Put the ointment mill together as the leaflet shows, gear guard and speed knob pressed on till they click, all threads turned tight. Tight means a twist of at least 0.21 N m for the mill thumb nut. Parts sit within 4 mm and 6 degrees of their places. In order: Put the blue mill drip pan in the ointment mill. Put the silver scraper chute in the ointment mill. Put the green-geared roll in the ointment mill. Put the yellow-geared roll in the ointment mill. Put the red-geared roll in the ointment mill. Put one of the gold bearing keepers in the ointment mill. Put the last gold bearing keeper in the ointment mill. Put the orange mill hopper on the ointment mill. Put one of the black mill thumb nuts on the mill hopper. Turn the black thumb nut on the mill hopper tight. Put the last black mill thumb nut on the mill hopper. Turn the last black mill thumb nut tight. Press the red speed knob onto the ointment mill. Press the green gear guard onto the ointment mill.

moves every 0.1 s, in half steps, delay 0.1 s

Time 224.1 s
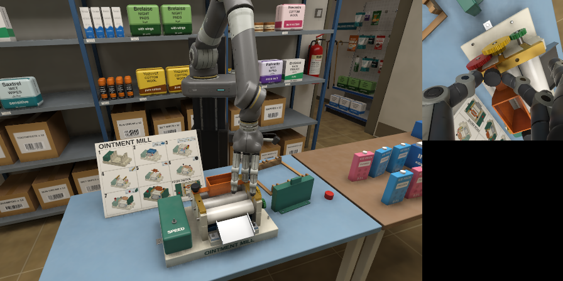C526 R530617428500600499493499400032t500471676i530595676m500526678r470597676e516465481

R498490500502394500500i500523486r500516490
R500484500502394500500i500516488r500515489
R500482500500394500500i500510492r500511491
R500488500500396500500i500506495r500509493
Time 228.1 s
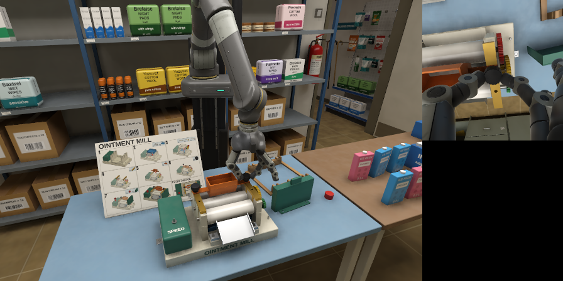C526 R530617427500600500599500512022t500476675i530599675m500522677r470595676e498468476

R500500512500502500500
R500498516502510500500
R500498516502534500500
R500500516502560502500
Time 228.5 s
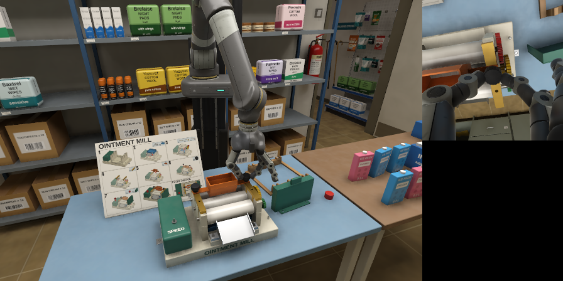C526 R530617427500600500600500502022t500476675i530599675m500522677r470595677e499467476

R500500516502570502500
R502498514502568500500
R502500510502544500500
R500500506500516500500
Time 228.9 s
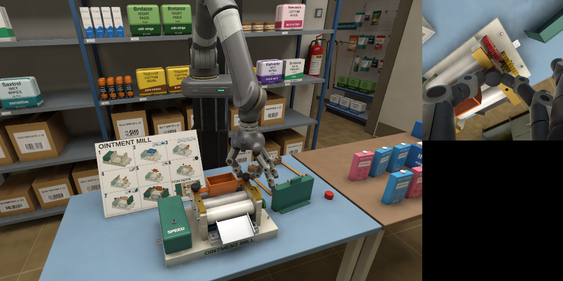C526 R530617428500600500589500455023t500476675i530599675m500523678r470595677e504466478

R500500504
R500500500
hold
hold
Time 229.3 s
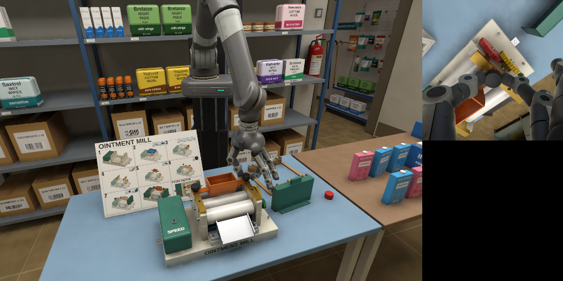C526 R530617428500600500588500453023t500476675i530599675m500523678r470595677e504466478

hold
hold
R500500502500520500500
R500500502500538500500
R500500500500546500500
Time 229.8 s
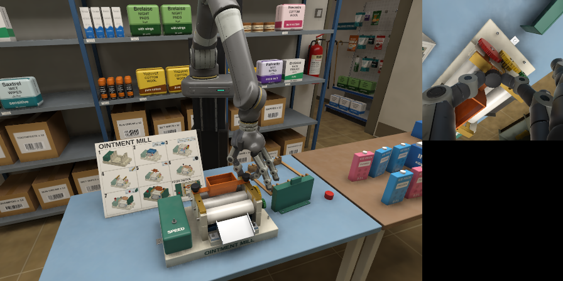C526 R530617429500600500581500441023t500477675i530599675m500523678r470595677e506466478

R498500500500544500500
R496498498500526500500
hold
hold
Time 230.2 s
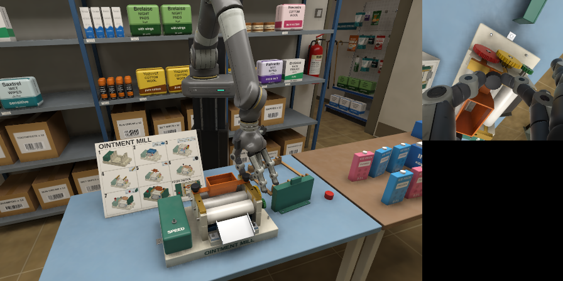C526 R531617429501600500568500427021t500478675i530599675m500522677r470595677e508466479

R494500496t500510497m500484495
Rt500499500m500499500
Rt500498500m500501500
R494500496t500497500m500502500
R496496496500502502500t500497500m500503500
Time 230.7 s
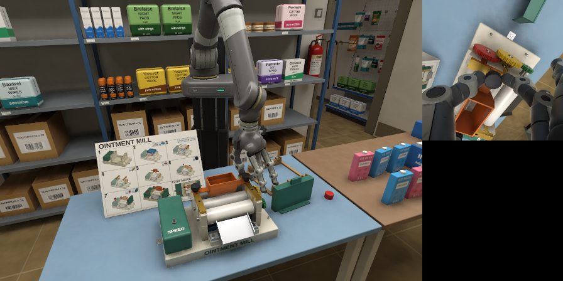C526 R530617429500600500568500426027t500475675i530599675m500525678r470595677e508466479

R498488498t500492500i500507496m500507500r500509496
R500466500t500484500i500515491m500517499r500517491
R504450502t500477500i500516490m500522499r500517490
R524456508t500476500i500514490m500521500r500514491
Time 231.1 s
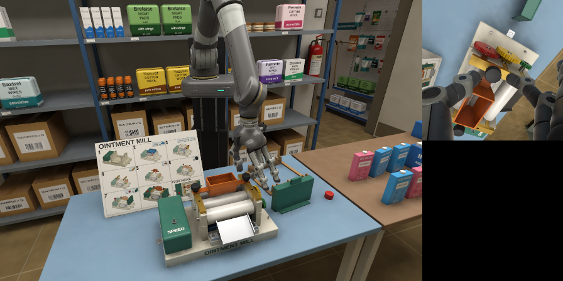C526 R530610428500600500567500426056t500461676i530612668m500541678r470609669e507462482

R548476512i500511491r500512491
R580504518500498500500i500509493r500510491
R604524526500496500500i500506495r500507493
R614534532500496500500r500505496
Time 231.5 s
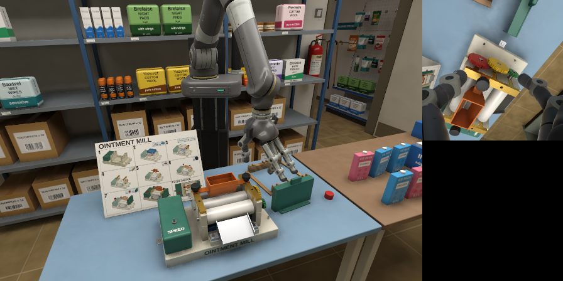C526 R547610432500600500568500427085t500445676i530624658m500553678r470621659e516462484

R614536534500496500500i500501499
R612536536500494500500
R610534538500494500500
R612534542498494498500
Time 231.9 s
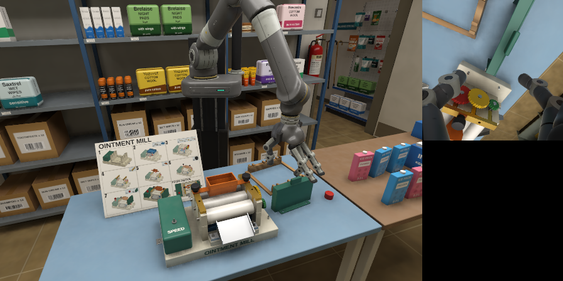C526 R572618440499600501571501429085t500444676i530624657m500553678r470624658e533471485

R612534542498494498500
R612534542500494498500r500501499
R612536540500494498500
R610540532
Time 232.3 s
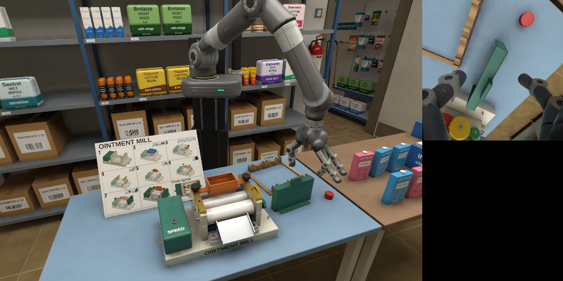C526 R597626449500600501574501432085t500444676i530624657m500553678r470623658e548481488

R606546522498496500500
R590554508r500502498
R570558496
R548550492
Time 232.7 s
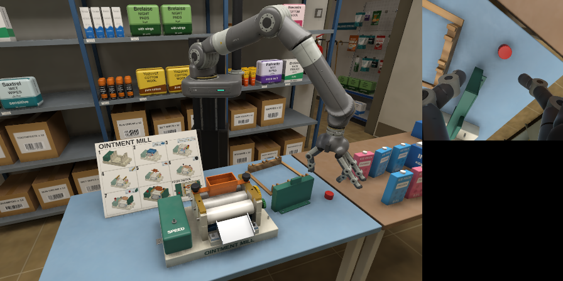C526 R618638451498600500575501434085t500444676i530624657m500553678r470623659e561499491

R532536496
R516518498
hold
R498498498
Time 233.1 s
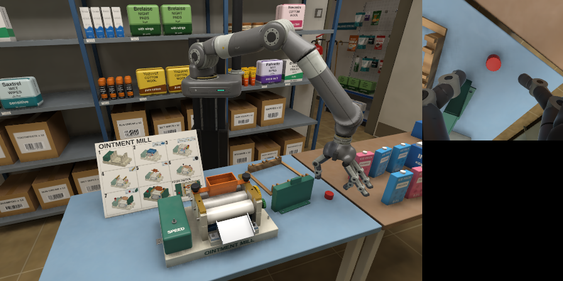C526 R622643450499600500575501434085t500444676i530624657m500553678r470623659e563506491

R498498500500500498500
hold
R500502500t500505500m500496500r500502498
R500516500500508500500t500512500m500488500
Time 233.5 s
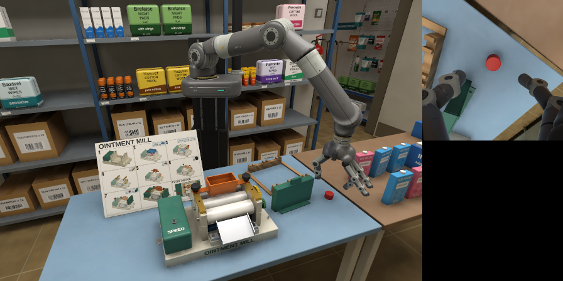C526 R622643450500600500575500434084t500445676i530624657m500553678r470623659e563505490

R502532500500518500500t500512500m500488500
R502546500500524498500t500512500m500488500
R502552498500526498500t500512500m500488500
R500550500500518500500t500512500m500488500
